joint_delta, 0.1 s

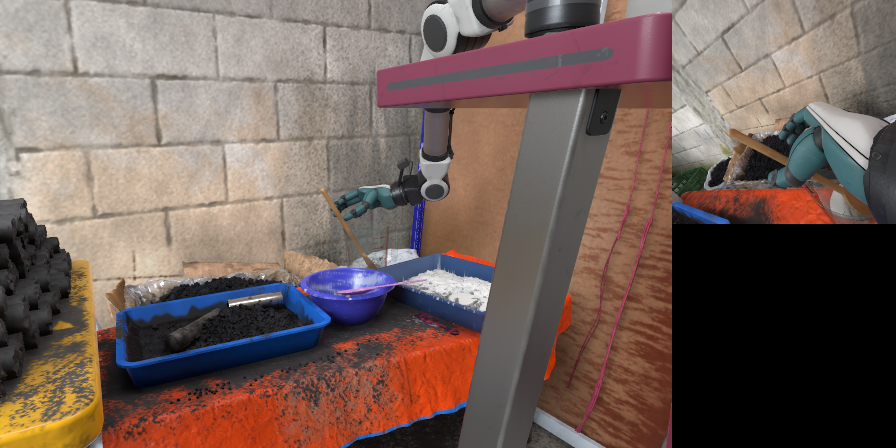R joints 7 91 -18 64 -55 -69 100, 1016 -116 186, 16 87 -47, 99 -14 8, 53, tips 15 13 125, 24 80 125, 6 81 125, -10 40 66. Camera 46 496 392, 84 -51 -20, -53 -85 -3

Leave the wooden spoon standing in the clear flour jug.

R502498499501498498501510t500495500i500505500m500505500r500500500
